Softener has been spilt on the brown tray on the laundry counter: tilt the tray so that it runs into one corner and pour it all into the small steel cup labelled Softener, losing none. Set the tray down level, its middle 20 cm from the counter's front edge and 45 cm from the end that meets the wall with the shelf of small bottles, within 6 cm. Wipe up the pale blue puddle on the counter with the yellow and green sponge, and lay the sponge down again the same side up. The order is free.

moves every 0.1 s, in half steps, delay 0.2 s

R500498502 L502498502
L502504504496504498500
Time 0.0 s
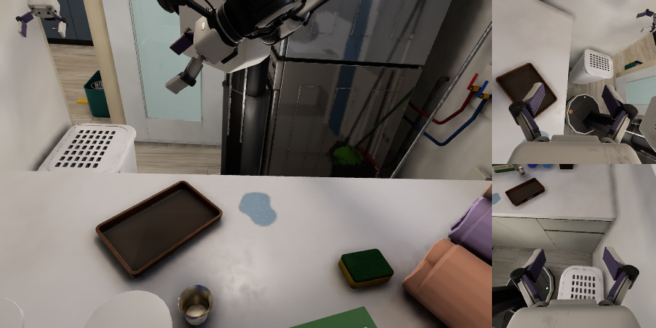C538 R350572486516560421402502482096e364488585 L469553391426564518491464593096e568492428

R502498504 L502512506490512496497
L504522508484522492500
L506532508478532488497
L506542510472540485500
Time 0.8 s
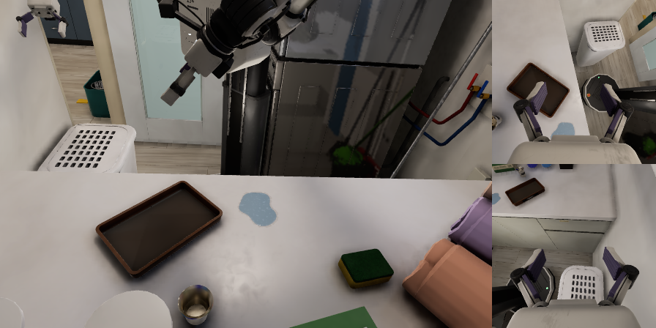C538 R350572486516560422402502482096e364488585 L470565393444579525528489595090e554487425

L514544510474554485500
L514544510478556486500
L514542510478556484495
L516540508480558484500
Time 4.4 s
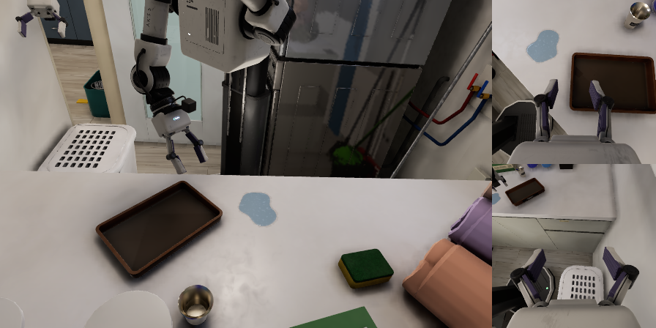C538 R350572487516560421402502482096e364488585 L476611392547577456431500427056e468496439

hold
hold
L504498500
L506498500
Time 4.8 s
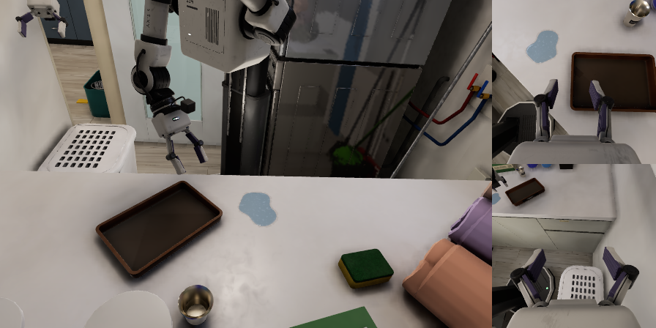C538 R350572487516560421402502482096e364488585 L476611392547577456431501428056e468496439

L506498500
hold
hold
L510514494498500500496
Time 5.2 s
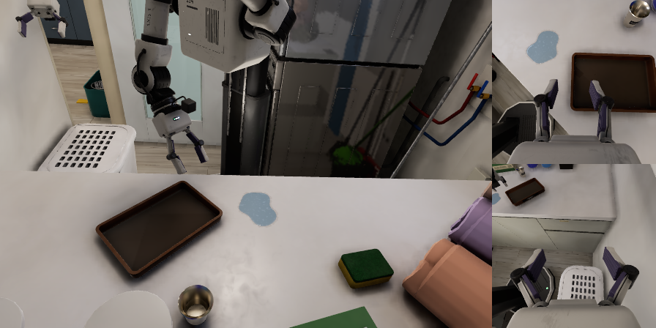C538 R350572487516560421402502482096e364488585 L476611391547577456431500428056e468496439

L520534486498500500490
L528554479
L532566477
L526566483
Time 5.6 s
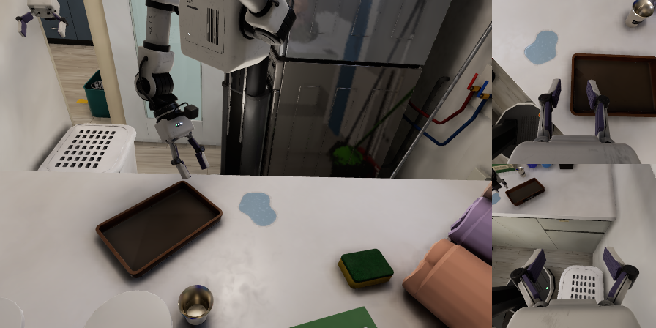C538 R350572487516560421402502482096e364488585 L479617389547576456431500427046e469501433

L516558490
L508544498
L504532502
L502516502500500502500
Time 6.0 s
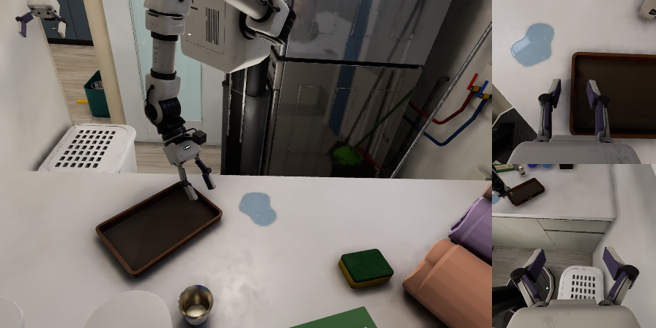C538 R350572486516560421402502482096e364488586 L482630386547576456431500427046e470512425

L502506500
hold
L504500500500500500460
L504498502500500500460
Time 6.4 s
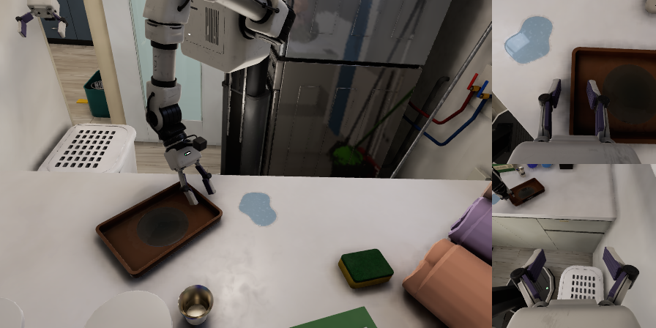C538 R350572487516560421402502482096e364488586 L482632386547577456431500427046e469514424

L502498502500500500460
L502498500500500500471
L502500500
hold
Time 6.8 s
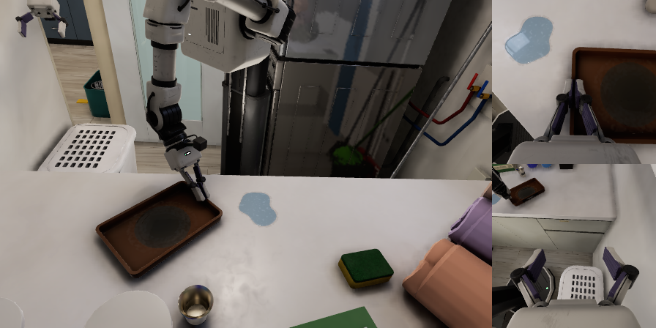C538 R350572487516560421402502482096e364488586 L482632386547576456431500427003e469513424

hold
hold
hold
L504484500
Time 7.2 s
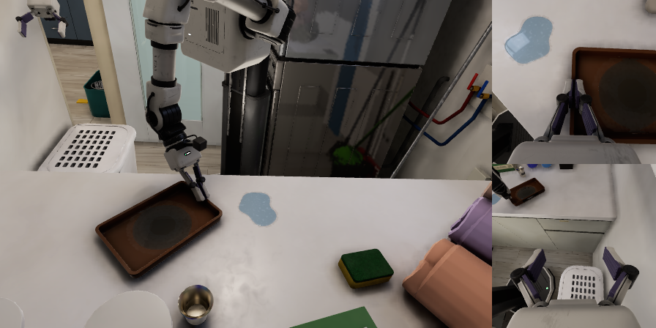C538 R350572487516560421402502482096e364488586 L482632386547576456431500427003e469514424

L504468500
L504452502
L502442502
L502438500
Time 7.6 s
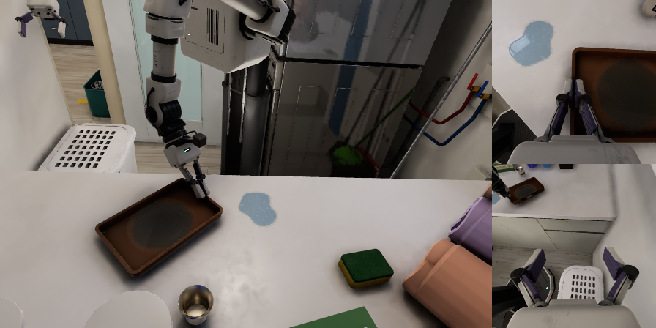C538 R350572486516560422402502482096e364488586 L482627386547577456431501427003e471509426

L502440498498496502500
L502452492498486502500
L502468486498478500500
L500484486498480500500
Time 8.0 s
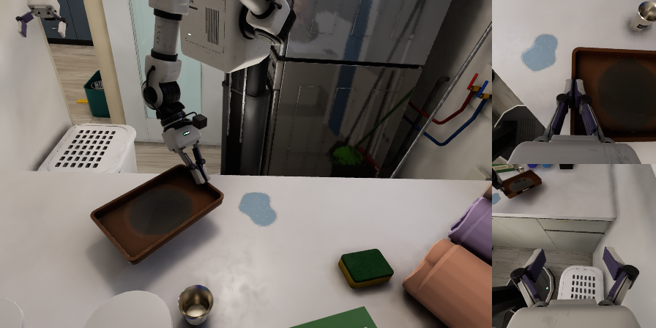C538 R350572487516560421402502482096e364488586 L482615386548577458434500425003e475499429

L500494490498484502500
L502498496
hold
hold
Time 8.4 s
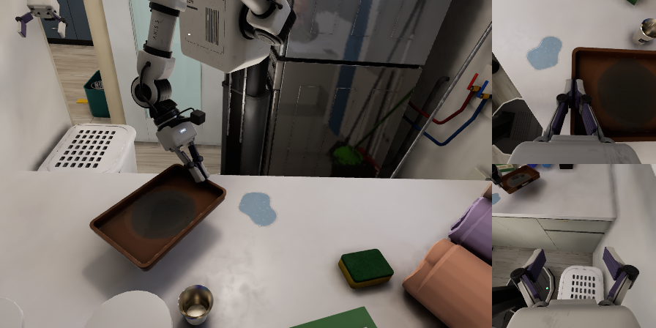C538 R350572486516560422402502482096e364488585 L482613383553577464444500417003e476500428

hold
hold
L504492494500492504500
L504486488504484506500
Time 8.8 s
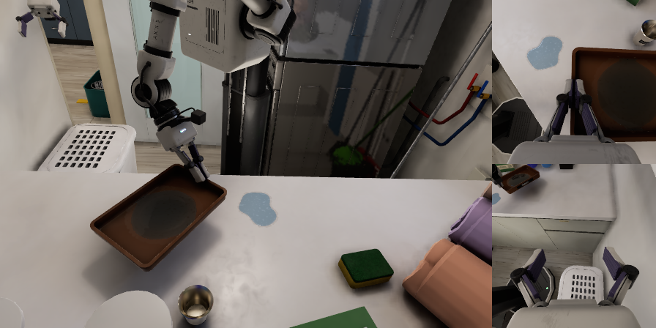C538 R350572487516560421402502482096e364488586 L482613383553577463443500418003e476500428

L506484486506480506500
L506484486508480506500
L506482484508478506500
L506480484508478508500
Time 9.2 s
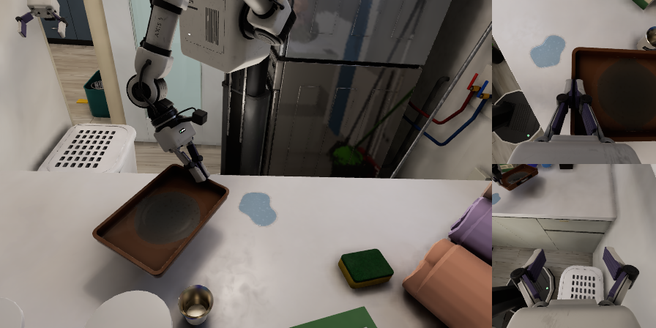C538 R350572486516560421402502482096e364488586 L483611381554580474454502411003e481499425

L506482484506478508500
L506482486506480506500
L504486488506482504500
L502490492504486504500
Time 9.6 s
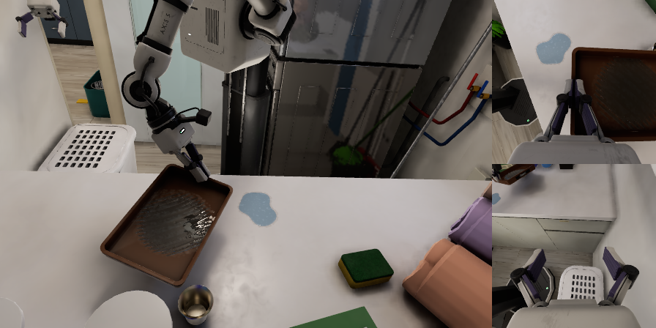C538 R350572486516560421402502482096e364488586 L484607377554584488469506405003e487499421

L502494496
hold
hold
hold
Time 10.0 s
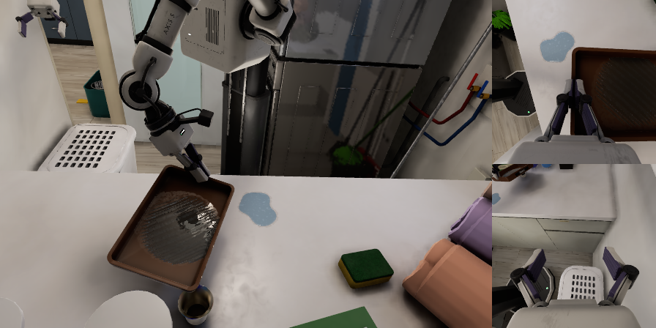C538 R350572486516560422402502482096e364488586 L484606376553585494475508404003e489500419

hold
hold
hold
hold
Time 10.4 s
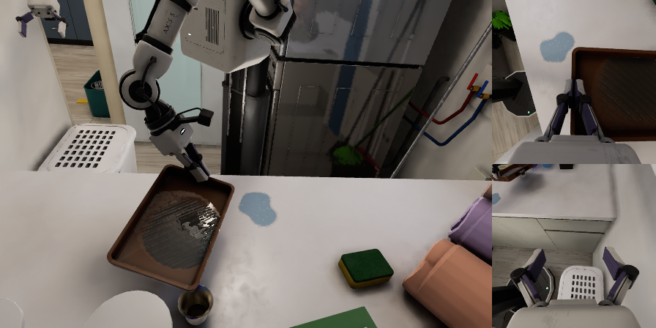C538 R350572486516560421402502482096e364488586 L484606376553585493474508404003e489500419

hold
hold
hold
hold
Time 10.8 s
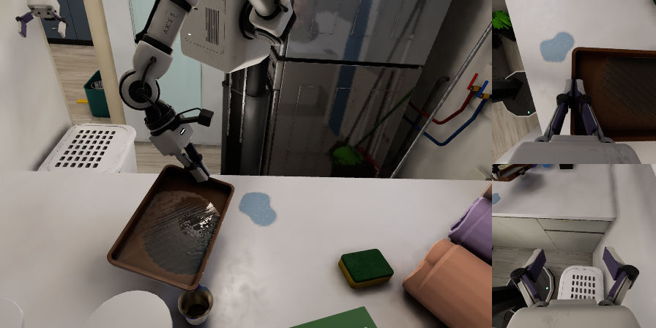C538 R350572486516560422402502482096e364488586 L484606376553585493474508404003e489500419

L504486498504500504500
L506476496508500508500
L508470494510500512500
L508472496510500512500
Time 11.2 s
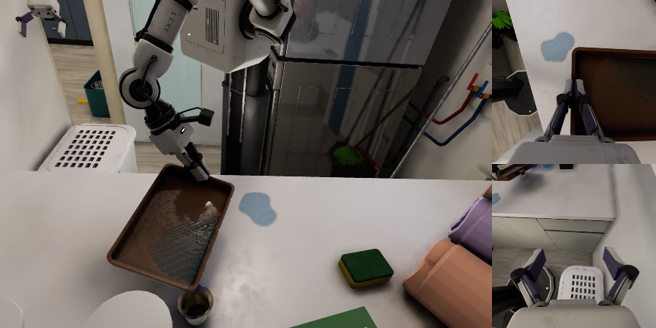C538 R350572486516560421402502482096e364488586 L484604376551586496474511404003e492499419

L508476496508500508500
L506480496506500506500
L504484496506498506500
L504486496504498506500
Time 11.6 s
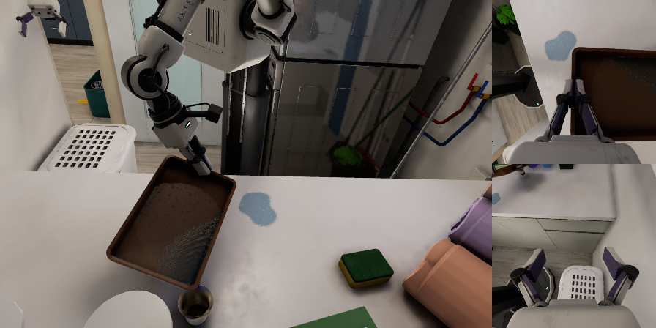C538 R350572486516560421402502482096e364488586 L485599374545589503473516405003e497496418

L506486496504500506500
L506486498504500506500
L506486498504500504500
L506488498504500504500
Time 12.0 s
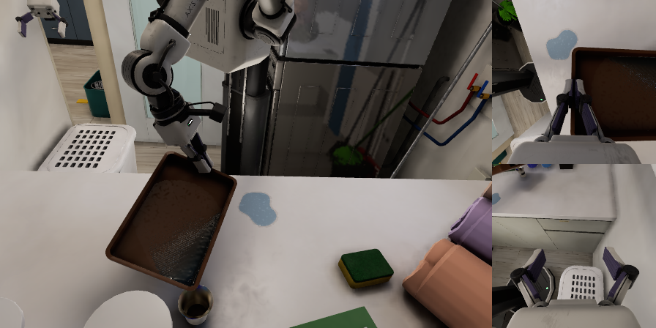C538 R350572486516560422402502482096e364488586 L486597374541591507473519406003e501496417

L506488496502500506500
L506488496502500506500
L506486496504500506500
L506486496504500506500
